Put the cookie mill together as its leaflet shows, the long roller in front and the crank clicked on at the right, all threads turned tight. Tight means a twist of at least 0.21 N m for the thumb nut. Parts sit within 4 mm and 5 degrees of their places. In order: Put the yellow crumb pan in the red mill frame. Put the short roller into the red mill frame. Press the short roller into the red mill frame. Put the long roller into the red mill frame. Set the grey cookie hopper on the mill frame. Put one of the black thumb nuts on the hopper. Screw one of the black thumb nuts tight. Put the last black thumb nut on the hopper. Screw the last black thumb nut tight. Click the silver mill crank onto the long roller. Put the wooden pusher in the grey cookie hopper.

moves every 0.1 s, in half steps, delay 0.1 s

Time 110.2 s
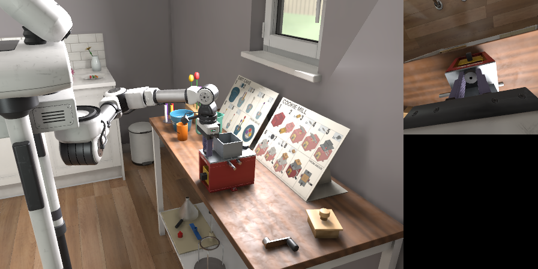C523 R505645546500600500484500599025e418600570

hold
R502504502500504500500
hold
hold
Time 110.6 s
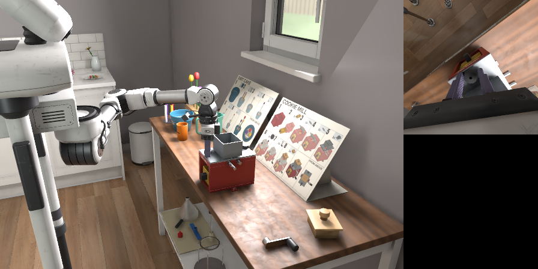C523 R505646546500600500503500600035e418600570

R500498500500494500500
R500498500500458500500
R502500500500418500500
R500500500500398500500
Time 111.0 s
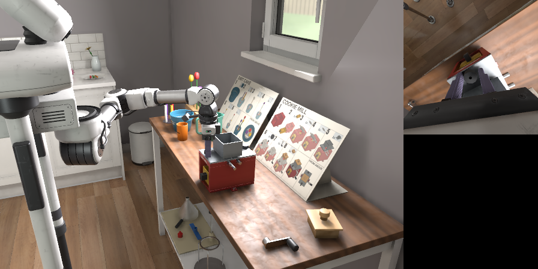C523 R505646546500600500482500598035e418599570

R500500500500394500500
R500500500502394502500
R500498500502394502500
R500498500500394500500
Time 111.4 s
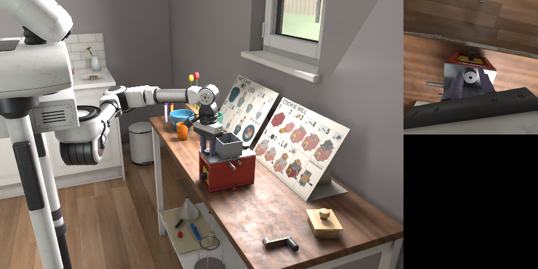C523 R505646546499600500418499557035e418595569

R500500500500394498500
R500500500502394500500
R500500500502394500500
R500500500500394500500e496488499
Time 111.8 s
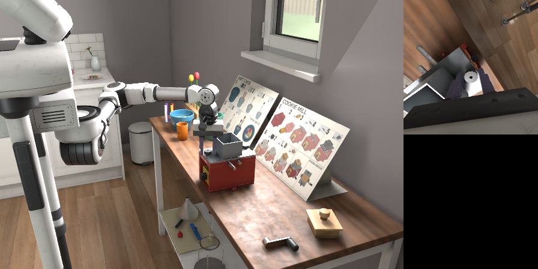C523 R505646546499600500402499483035e418592569

R500500500500394500500
R500500500500394500500
R500500500502394500500
R498498500502394500500
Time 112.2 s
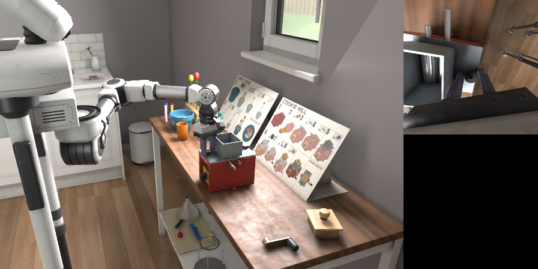C523 R505646546499600500443500418035e417588568

R500498500500394500500e500488498
R500500500500394500500
R500500500500394500500
R500500500502394500500
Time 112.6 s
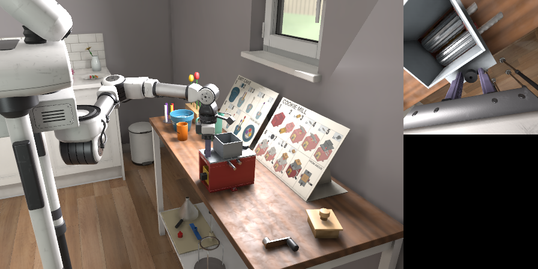C523 R505645546499600500517500402035e417584568

R500500500502394500500
R500500500500394500500
R500500500500394500500
R500498500500394500500
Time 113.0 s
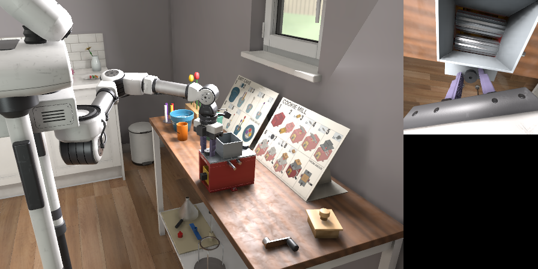C523 R505645546500600500582500443035e417579566

R500498500502402502500
R500500500500438502500
R500500500500476500500
hold
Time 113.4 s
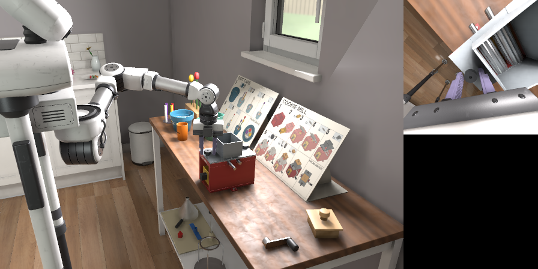C523 R505645546499600500600501496035e417575565

hold
R500500500500502500465
hold
hold
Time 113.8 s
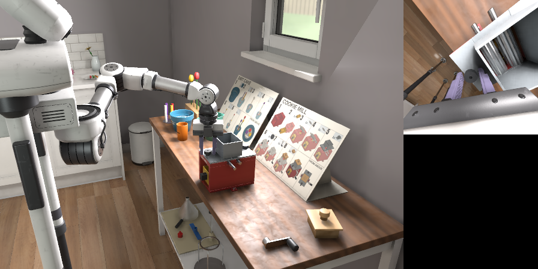C523 R505645546499600500600501496035e417575565

hold
hold
hold
R500500500500506500500
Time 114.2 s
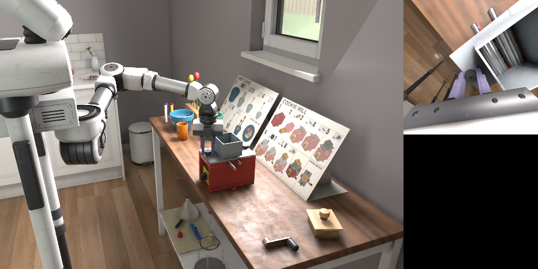C523 R505645547499600500600501496025e417575565

R500500500500542500500
R500500500500582500500
R500500500498602500500
R500500500498606500500
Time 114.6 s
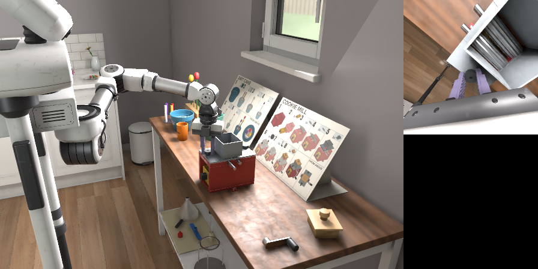C523 R505645547499600500590501457025e417578566

R500500500498606500500
R500500500498606500500
R500500500498606500500
R500500500498606500500
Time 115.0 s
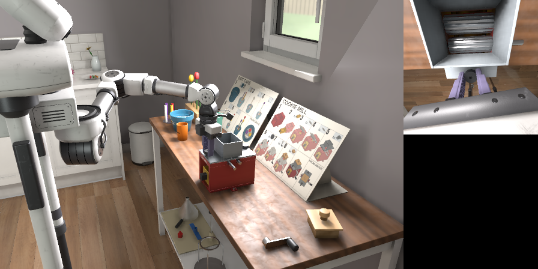C523 R505645546500600501534501406025e417583567

R500500500496606501500
R500500500496606501500
R500500500498606500500
R500498500498606500500
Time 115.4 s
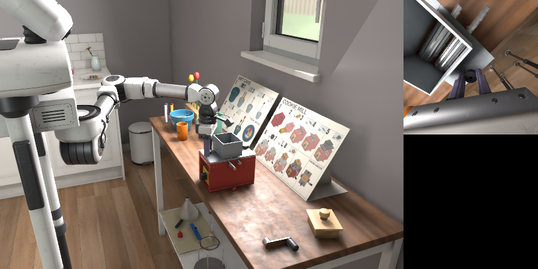C523 R505645546500600501457501410025e417588568

R500498502498606500500
R500498502498606500500e503526503
R500498502498606502500
R500498502498606502500
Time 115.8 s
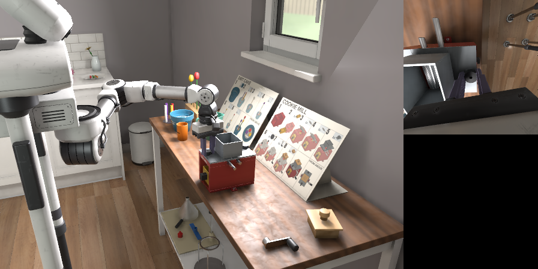C523 R505645546500600501406501466025e417593569

R500498502498606502500
R500498502498606502500
R500498502498606502500
R500498502498606500500
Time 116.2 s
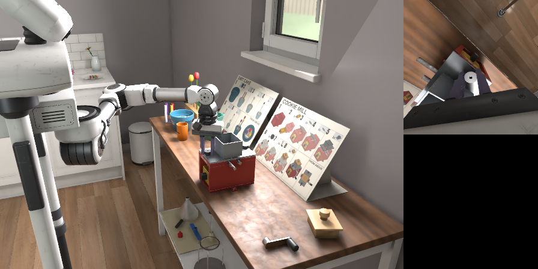C523 R505645546500600500410500543025e418596570

R500498502498606500500
R502498502498606500500
R502498502500606500500
R502498502500600500510
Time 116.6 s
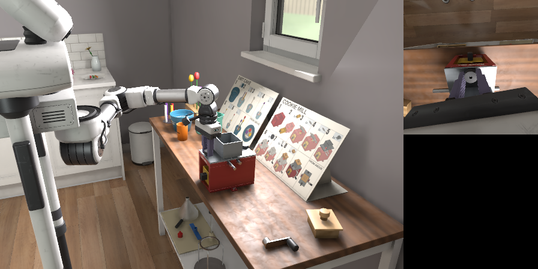C523 R505645546500600500466500594025e418599570

R502498502498564500500
hold
hold
R500500500500492500500
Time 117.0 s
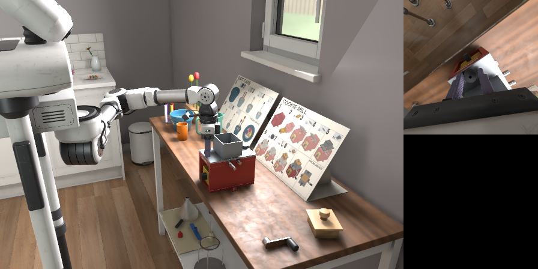C523 R505645547499600500504500600035e418599570

R500500498502456500500
R500500498502418500500
R500500500500398500500
R500500500500394500500
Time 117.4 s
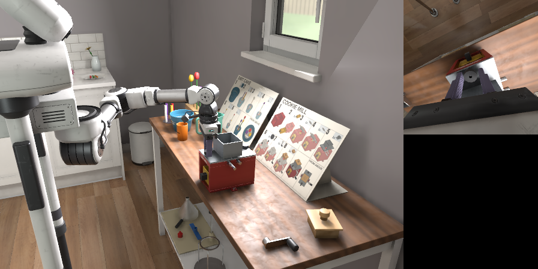C523 R505645546500600500464500593035e418597570

R500500500500394500500
R500500500500394500500e500494500
R500500500500394500500
R500500500502394500500
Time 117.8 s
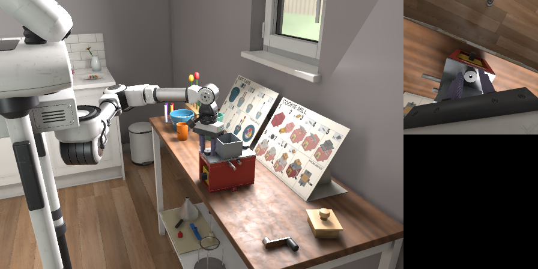C523 R505645546500600500408500540035e418595570

R500500500502394500500
R500500500500394500500
R500500500500394500500
R500500500500394500500
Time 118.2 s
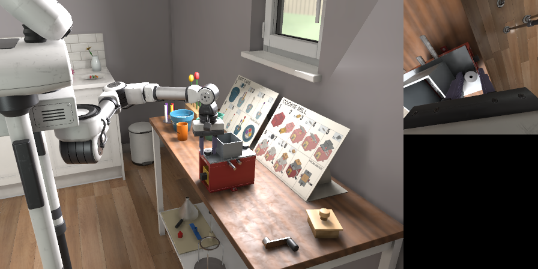C523 R505645546500600500407500464035e417592569

R500500500500394500500
R500500500502394500500
R500500500502394500500
R500500500500394500500
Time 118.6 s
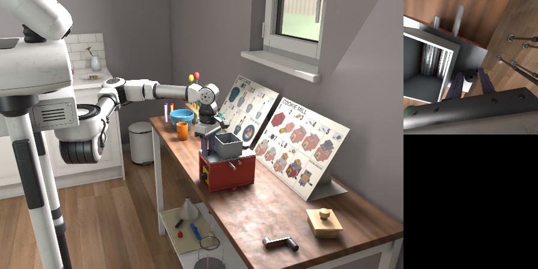C523 R505645546500600500451500413035e417589569

R500500500500394500500
R500500500500394500500
R500500500502394500500
R500500500502394502500e499482494
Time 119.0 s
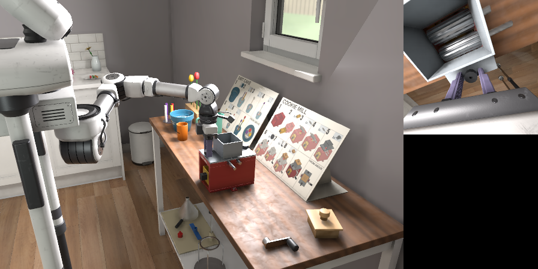C523 R505645546500600500527500404035e417584568

R500498500500394500500
R500500500500394500500
R500498500500394500500
R500500500502402500500
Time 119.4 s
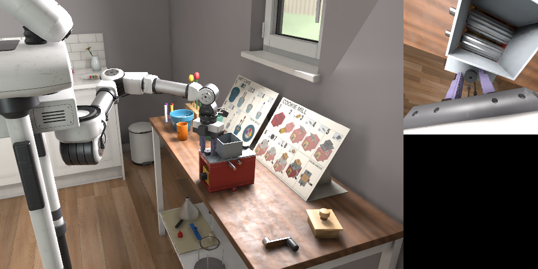C523 R505645546500600500587500451035e417579566

R500500500500438500500
R500500500500476500500
hold
hold
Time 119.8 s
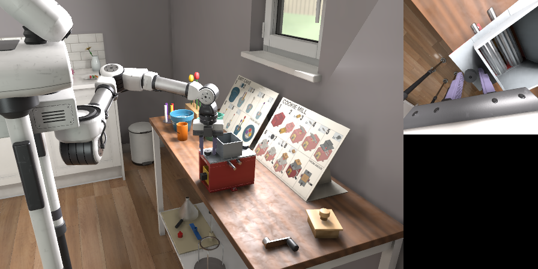C523 R505645546500600500600500497035e417575565

R500502500
R500504498500502500465
hold
hold
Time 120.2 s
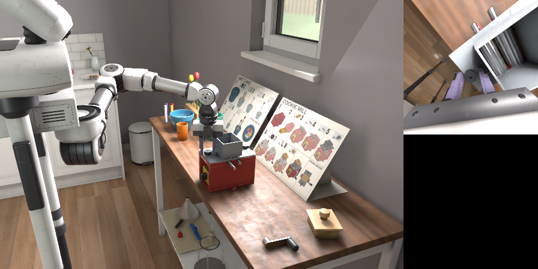C523 R505646546500600500600500496035e417576565

hold
hold
hold
R500500502500506500500
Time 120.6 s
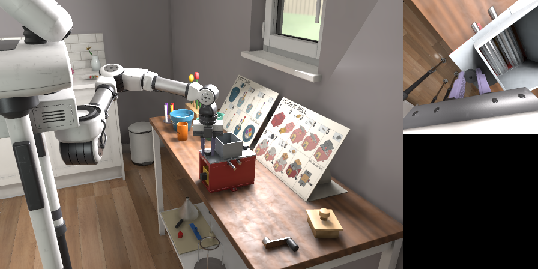C523 R505646546500600500600500496025e417576565

R500500502500542500500
R500500502500582500500
R500500502498602500500
R500500502498606500500
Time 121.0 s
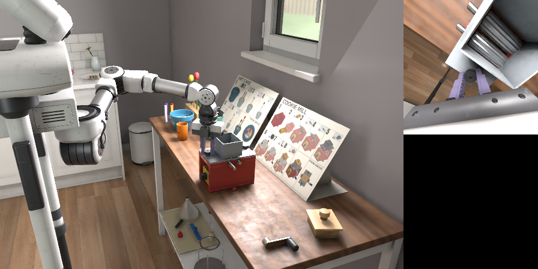C523 R505646546499600500586501449025e417579566

R500500502498608500500
R502500502498608500500
R502500500498606500500
R502500500498606498500
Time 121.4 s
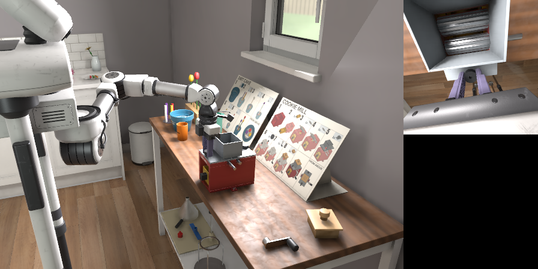C523 R505646546499600501525501403025e417584568

R502498500498608498500
R502498500498608500500
R502498500496606501500
R502498500496606501500
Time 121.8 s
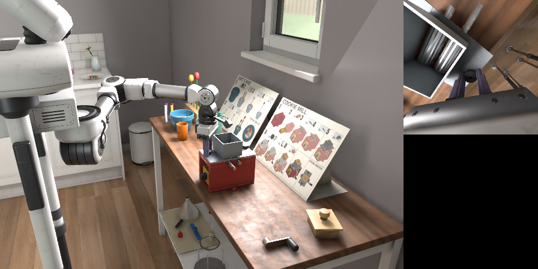C523 R505646546500600501449501414025e417589569

R502498500498608500500
R502498500498608500500
R502498500496606501500
R502498500496606501500
